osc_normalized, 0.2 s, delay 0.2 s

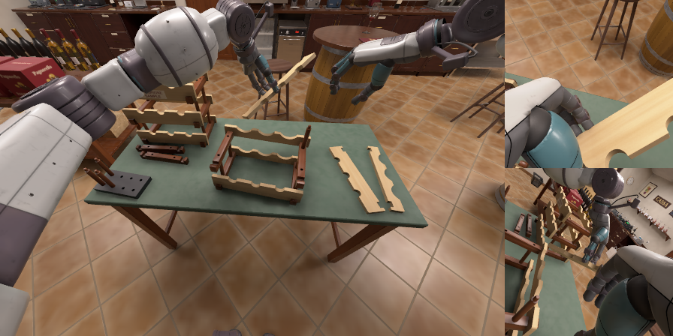R 723 -229 352, 26 11 -96, 49 84 23, 46, tips 22 25 154, 30 91 155, 6 92 155. L 867 -7 287, -13 -63 -77, -79 -40 46, 60, tips 21 -15 153, 30 -95 155, 6 -96 155. Base. Head 5 50. Camera 211 6 594, 64 5 -77, 8 -100 0

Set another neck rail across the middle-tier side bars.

[0.111, 0.239, 0.029, 0.026, -0.141, 0.156, 0.23, 0.000, 0.000, 0.000, 0.000, 0.000, 0.000, 0.000, 0.000, 0.000, -0.121, -0.025, 0.010, -0.162, 0.097, 0.143, 0.24, 0.000, 0.000, 0.000, 0.000, 0.000, 0.000, 0.000, 0.000, 0.000, 0.000, 0.000, 0.000, 0.000, 0.000]
